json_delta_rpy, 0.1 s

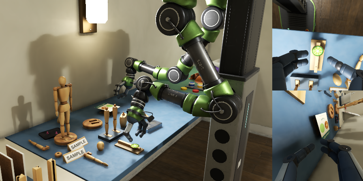R 615 -95 74, 4 82 -57, 16 56 82, 14, tips 0 -16 146, 12 15 147, -12 15 147. L 202 296 56, 0 0 -100, 0 100 0, 43, tips 0 31 130, 12 -30 131, -12 -29 131. Base. Camera -389 1140 594, 55 -78 -29, -81 -58 3

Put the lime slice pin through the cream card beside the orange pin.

{"left": {"position": {"x": -0.7, "y": -0.3, "z": -10.2}, "grip": 0.35}}
